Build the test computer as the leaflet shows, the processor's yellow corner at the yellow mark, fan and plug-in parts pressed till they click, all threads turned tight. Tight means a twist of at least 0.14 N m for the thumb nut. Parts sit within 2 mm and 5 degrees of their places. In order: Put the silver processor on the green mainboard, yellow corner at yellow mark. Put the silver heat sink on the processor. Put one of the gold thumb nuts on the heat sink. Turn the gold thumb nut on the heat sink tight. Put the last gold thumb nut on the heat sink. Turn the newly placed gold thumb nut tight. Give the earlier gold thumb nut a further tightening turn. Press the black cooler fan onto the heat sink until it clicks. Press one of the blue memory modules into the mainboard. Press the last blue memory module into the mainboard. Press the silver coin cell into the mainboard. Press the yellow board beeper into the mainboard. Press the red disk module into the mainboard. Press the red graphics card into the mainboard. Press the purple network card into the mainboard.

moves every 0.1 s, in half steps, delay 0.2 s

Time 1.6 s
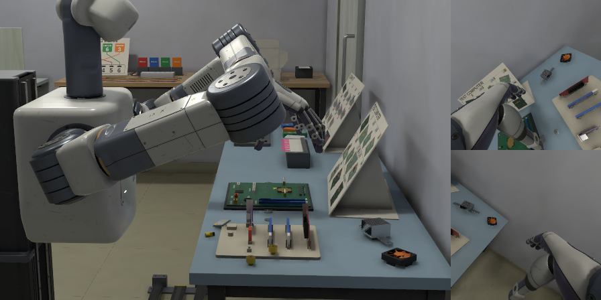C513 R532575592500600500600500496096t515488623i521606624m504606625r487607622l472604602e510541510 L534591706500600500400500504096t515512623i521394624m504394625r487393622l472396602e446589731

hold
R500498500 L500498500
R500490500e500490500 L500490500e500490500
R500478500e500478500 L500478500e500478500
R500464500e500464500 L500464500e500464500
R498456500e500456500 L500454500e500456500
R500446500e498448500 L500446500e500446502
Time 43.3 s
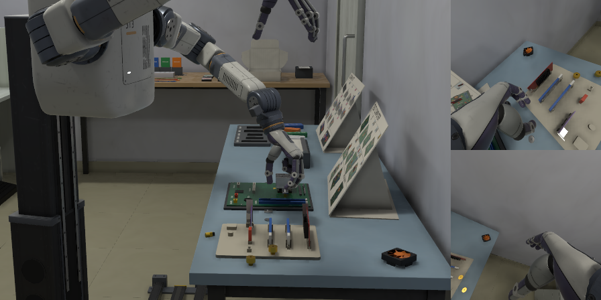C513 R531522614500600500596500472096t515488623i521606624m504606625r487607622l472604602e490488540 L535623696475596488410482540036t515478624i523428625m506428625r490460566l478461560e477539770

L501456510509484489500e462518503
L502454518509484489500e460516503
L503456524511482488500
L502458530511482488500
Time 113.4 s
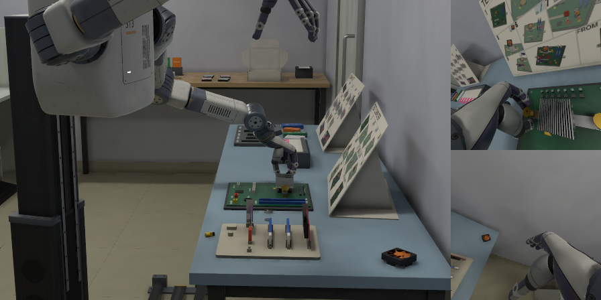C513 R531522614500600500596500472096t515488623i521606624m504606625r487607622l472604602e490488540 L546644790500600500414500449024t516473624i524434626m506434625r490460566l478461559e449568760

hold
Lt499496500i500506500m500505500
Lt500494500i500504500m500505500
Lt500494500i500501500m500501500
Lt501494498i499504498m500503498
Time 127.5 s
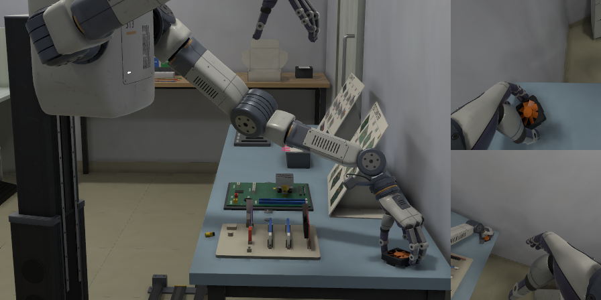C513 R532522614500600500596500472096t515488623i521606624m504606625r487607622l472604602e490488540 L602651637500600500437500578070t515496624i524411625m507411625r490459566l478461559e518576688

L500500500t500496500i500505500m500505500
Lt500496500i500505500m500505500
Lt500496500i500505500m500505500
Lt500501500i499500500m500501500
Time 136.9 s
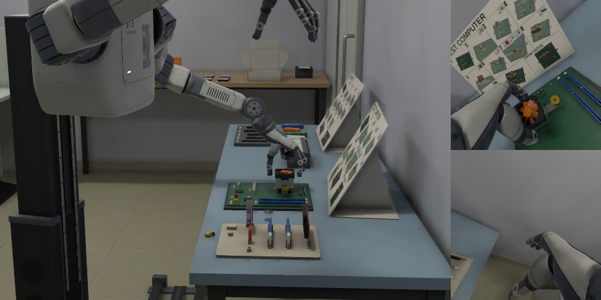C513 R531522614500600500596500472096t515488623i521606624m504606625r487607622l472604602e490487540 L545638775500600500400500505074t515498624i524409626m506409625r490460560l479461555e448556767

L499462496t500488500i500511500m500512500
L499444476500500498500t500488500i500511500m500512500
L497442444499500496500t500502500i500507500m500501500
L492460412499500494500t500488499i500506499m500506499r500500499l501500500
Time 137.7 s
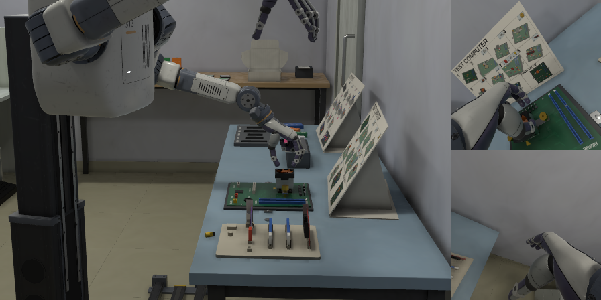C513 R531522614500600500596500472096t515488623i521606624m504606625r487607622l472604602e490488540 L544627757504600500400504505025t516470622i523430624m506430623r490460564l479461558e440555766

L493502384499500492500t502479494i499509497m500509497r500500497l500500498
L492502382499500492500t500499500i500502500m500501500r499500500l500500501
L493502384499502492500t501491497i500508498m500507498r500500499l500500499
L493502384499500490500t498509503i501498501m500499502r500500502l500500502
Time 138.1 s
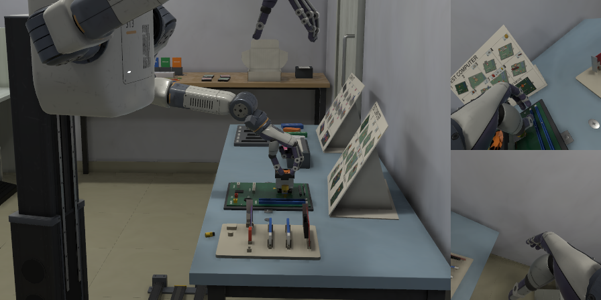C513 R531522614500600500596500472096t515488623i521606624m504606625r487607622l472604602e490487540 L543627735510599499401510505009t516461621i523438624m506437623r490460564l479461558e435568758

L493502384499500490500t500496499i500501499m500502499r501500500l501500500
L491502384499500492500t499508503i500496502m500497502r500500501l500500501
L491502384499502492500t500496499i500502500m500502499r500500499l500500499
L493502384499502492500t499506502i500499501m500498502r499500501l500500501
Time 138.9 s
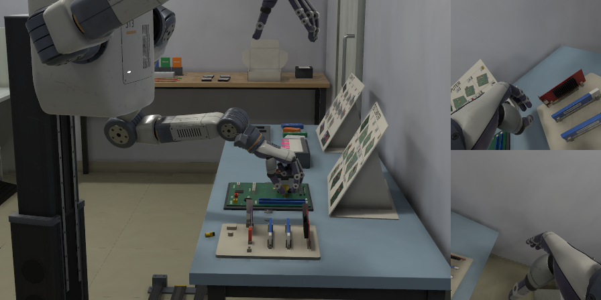C513 R532522614500600500596500472096t515488623i521606624m504606625r487607622l472604602e490487540 L541627690522598498403522506015t515468624i523438625m506437625r490460566l479461560e431592728

L495542450e502508482
L497540480500500498500e499502496
L499524496e498500498
Le498500500
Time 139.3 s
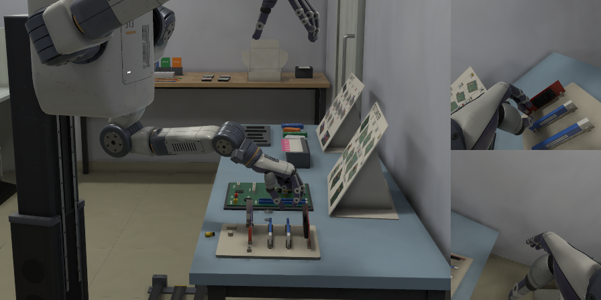C513 R531522614500600500596500472096t515488623i521606624m504606625r487607622l472604602e490488540 L540633676525597498403525506016t515469624i523438625m506437625r490460566l479461560e430597716

hold
hold
hold
hold
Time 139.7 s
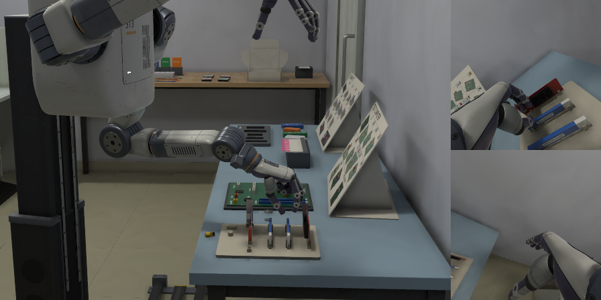C513 R531522614500600500596500472096t515488623i521606624m504606625r487607622l472604602e490488540 L540635675526597498404526506016t515469624i523438625m506437625r490460566l479461560e430597716

hold
L500518500
L500536498500502500500e503498506
L500546498e505498507
L500542500t500494500i500504500m500505500e508498513
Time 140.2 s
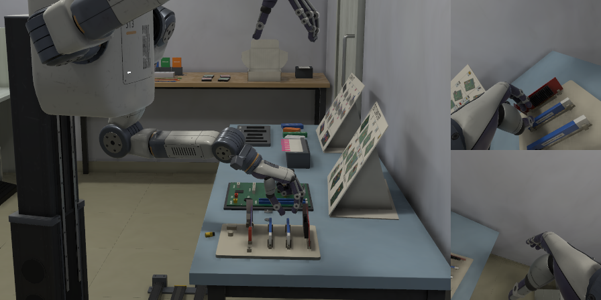C513 R531522614500600500596500472096t515488623i521606624m504606625r487607622l472604602e490488540 L540637676526597498404526506016t515469624i523438625m506437625r490460566l479461560e430597716

L500534500e505500505
L500526500t500494500i500504500m500505500e504500501
Lt500495500i500505500m500505500
Lt501500500m500505500
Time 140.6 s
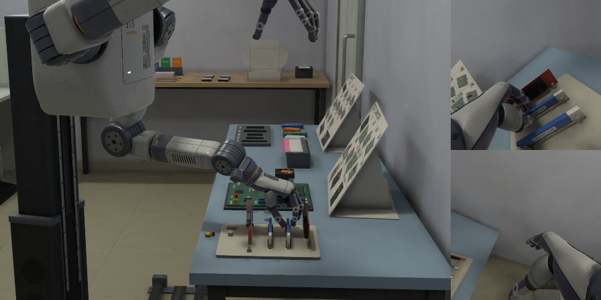C513 R532522614500600500596500472096t515488623i521606624m504606625r487607622l472604602e490488540 L540644675526597498404526507008t515464625i523441625m506441625r490460566l479461560e431597717

Li500505500m500506500
L500502500t501494498i500501499m500502498l500500499
Lt501486496i499503498m500503497r500500497l500500498
Lt502481493i499505497m500505496l501500497
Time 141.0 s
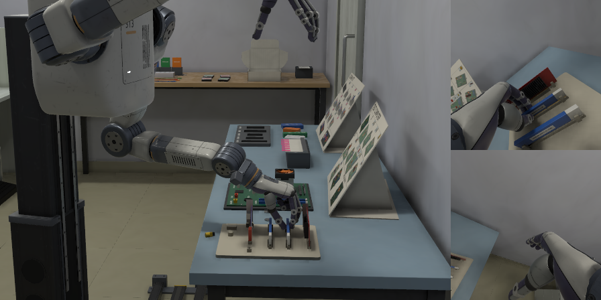C513 R531522614500600500596500472096t515488623i521606624m504606625r487607622l472604602e490488540 L540645675526597498404526507005t515465625i524445626m506445626r490460566l479461560e431597717

Lm500507497r500500497
Lt502484494i499507497r500500497l501499497
Lm499508496r500500497
Lt501485495r500500497l500500498
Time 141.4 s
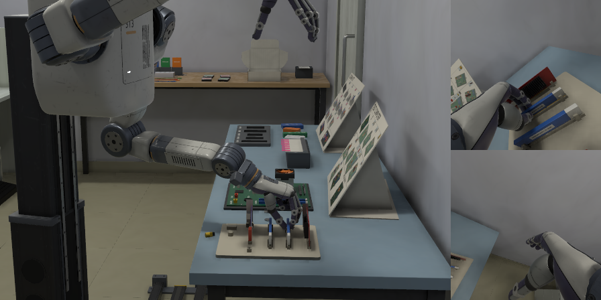C513 R531522614500600500596500472096t515488623i521606624m504606625r487607622l472604602e490488540 L540646675526597498404526507002t515461624i524444625m507444625r490460563l479461557e431597717

Lr500500497l500500498
L502498498
Li498507498r500499497l500499498
hold
L502500500
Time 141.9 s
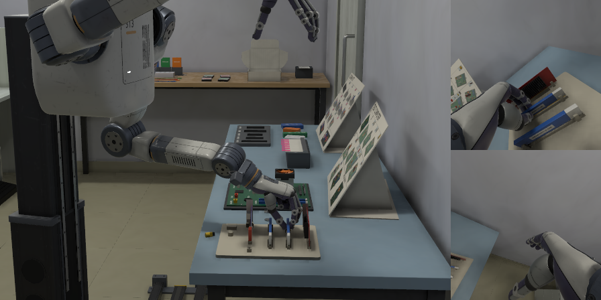C513 R531522614500600500596500472096t515488623i521606624m504606625r487607622l472604602e490488540 L540646675526597498404526507002t515461624i524444625m506444625r490460559l479460554e431597717

Lt502484494r499499499l500499498
L502500500
L502486502500498500500
L501462504500496500500r500499499
L494444517500488500500
L487444536500476500500e478494501
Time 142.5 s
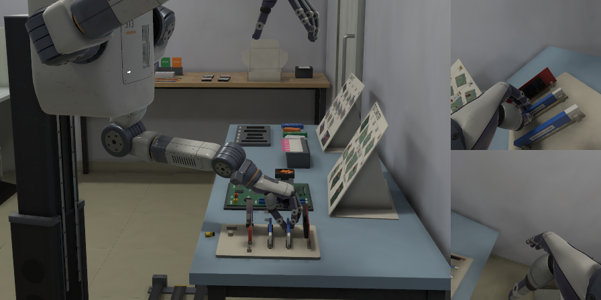C513 R531522614500600500596500472096t515488623i521606624m504606625r487607622l472604602e490488540 L540645675526597498404526506002t515461624i523444625m506444625r490458557l478459551e431597717

L479460551500464500500e477490507
L478478559502460500500e479490509
L476492562502458500500e478490501
L478496559500458500500e481494496
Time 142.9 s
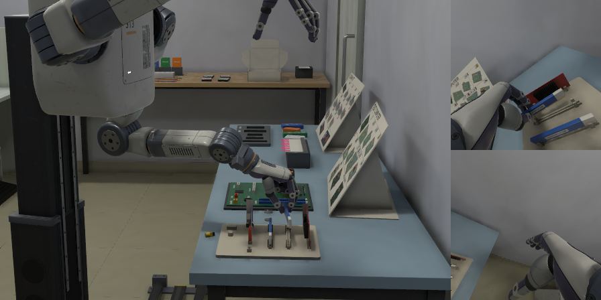C513 R531522614500600500596500472096t515488623i521606624m504606625r487607622l472604602e490488540 L538635681526597501404526493002t515461624i523444625m506444625r490458556l478459551e428596717

L478498559500458500500e483496494
L482498559500458500500e492498497
L484498559502458500500e500500500
L486498558502458500500e509500505
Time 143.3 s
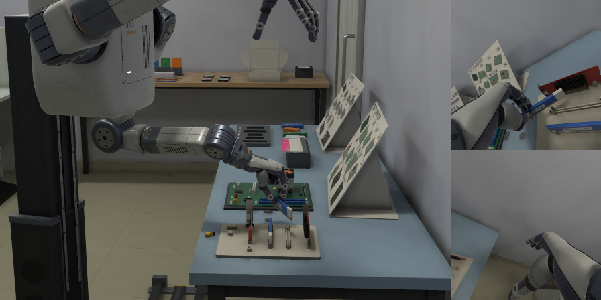C513 R532522614500600500596500472096t515488623i521606624m504606625r487607622l472604602e490488540 L533634693524597508409526467002t515461624i523444625m506444625r490458556l478459551e424594718

L490498560500458502500e510504499
L494498559500458502500e515508494
L498498559500458500500e522510497
L500496559502458500500e528512498
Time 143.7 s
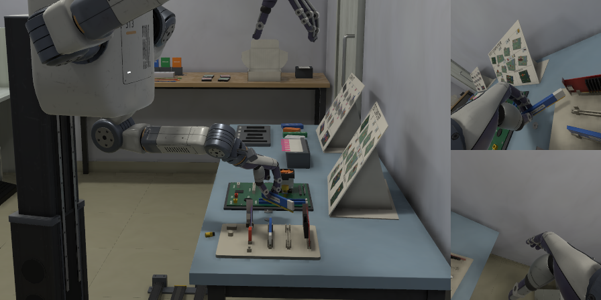C513 R531522614500600500596500472096t515488623i521606624m504606625r487607622l472604602e490488540 L530634705521597515422526443002t515461624i523444625m506444625r490458556l478459551e424594718

L502496558500458500500e532512498
L506496560500458500500e537514491
L510498559500458500500e544514494
L514498559500458502500e550516493
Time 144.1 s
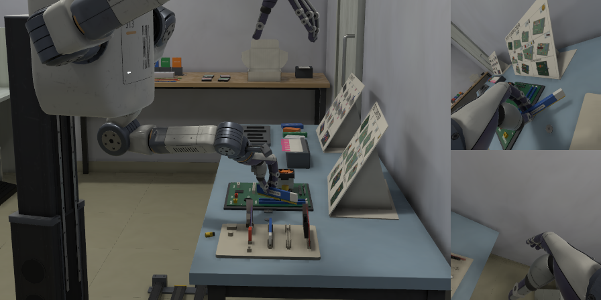C513 R531522614500600500596500472096t515488623i521606624m504606625r487607622l472604602e490488540 L530633716516597520441526424002t515461624i523444625m506444625r490458556l478459551e429596717

L514498557500458502500e551516489
L516496558500458500500m499506497r500499500
L514500559502458500500
L514504557502460500500
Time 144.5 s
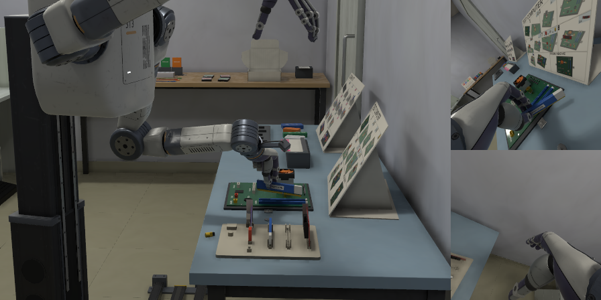C513 R531522614500600500596500472096t515488623i521606624m504606625r487607622l472604602e490488540 L532633728510597523464525410002t515461624i523444625m506444625r490458556l478459551e437599716

L512514547500466500500
L508528531500478500500
L504534516500488500500
L501528508
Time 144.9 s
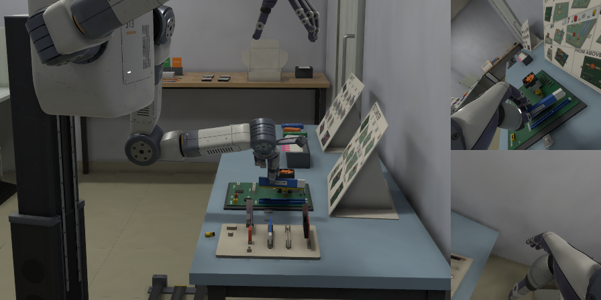C513 R531522614500600500596500472096t515488623i521606624m504606625r487607622l472604602e490488540 L534634739503597525489526404002t515461624i523444625m506444625r490457556l478459551e447602712

L500516502
L500512500
L500510498
hold
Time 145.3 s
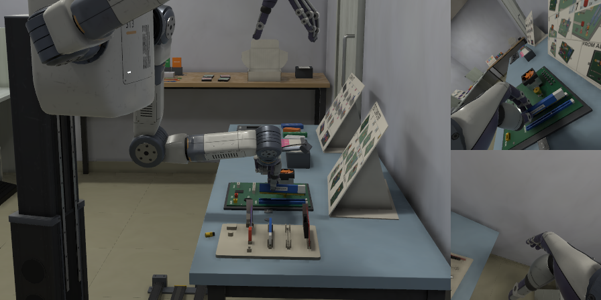C513 R531522614500600500596500472096t515488623i521606624m504606625r487607622l472604602e490488540 L535639741502597525495526403002t515461624i523444625m506444625r490457556l478459551e449602710

hold
hold
hold
hold
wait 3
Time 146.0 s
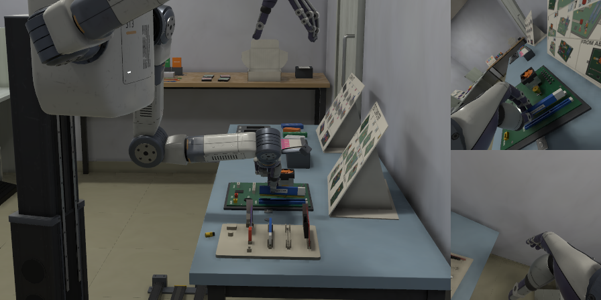C513 R531522614500600500596500472096t515488623i521606624m504606625r487607622l472604602e490488540 L535640741502597525494526403002t515461624i523444625m506444625r490457556l478459551e448602710

hold
hold
L498500502
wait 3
L502502500494500503500
L502506500486500504500
L502508502484500504500e507498507
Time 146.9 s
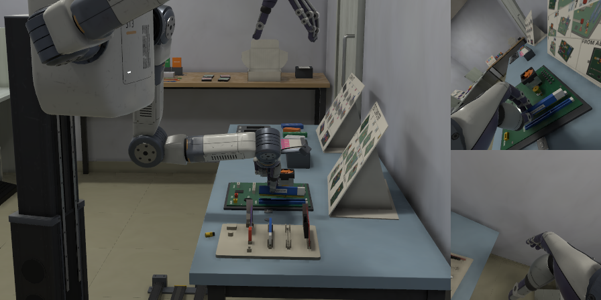C513 R531522614500600500596500472096t515488623i521606624m504606625r487607622l472604602e490488540 L534640741502597525494526403002t515461624i523444625m506444625r490457556l478459551e448602710

L502510502486500502500
L502510502492500501500
L500510500
L498510500500500498500e495498507
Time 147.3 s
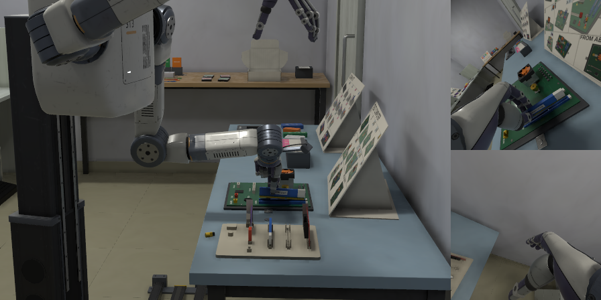C513 R532522614500600500596500472096t515488623i521606624m504606625r487607622l472604602e490487540 L535642741500599517494517402002t515461624i523444625m506444625r490457556l478459551e449602711

L496508501499500496500e490496515
L498506500499500494500
L498504500499500494500
hold
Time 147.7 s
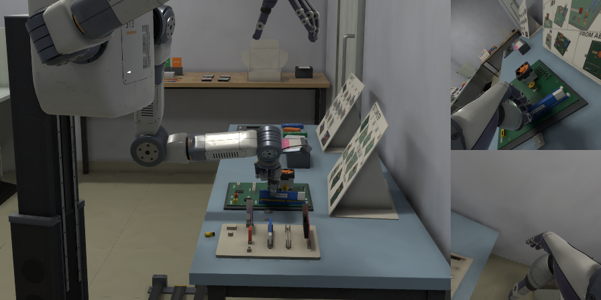C513 R532522614500600500596500472096t515488623i521606624m504606625r487607622l472604602e490488540 L534644741501599515494516401002t515461624i523444625m506444625r490457556l478459551e449602712

L498502500500500498500
Lt501484494i499507497m500506498
hold
hold
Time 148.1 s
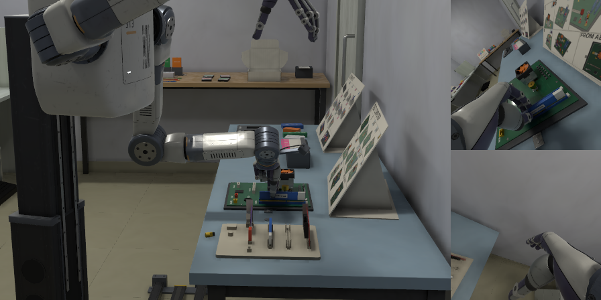C513 R531522614500600500596500472096t515488623i521606624m504606625r487607622l472604602e490488540 L534644741504599515494515401002t515461624i523444625m506444625r490457556l478459551e447602713

hold
L500506500t501481493i498509497m500507497
L500510500t503471486i497514494m499512494
L500514500t504468484i497516493m499514493
